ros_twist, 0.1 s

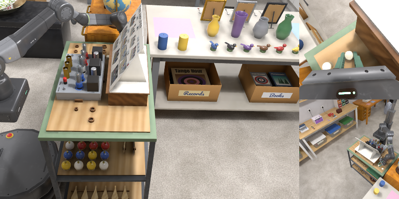R 739 417 26, 44 -25 -86, -49 -87 1, 26. Base. Camera 713 -1134 1068, 7 73 -68, 100 -3 7

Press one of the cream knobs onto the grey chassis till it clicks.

twist: {linear: {x: -0.077, y: 0.029, z: 0.092}, angular: {x: 0.00, y: 0.00, z: 0.00}}
gripper: {position: 0.014}
cmd_vel: {linear: {x: 0.000, y: 0.000}, angular: {z: 0.00}}
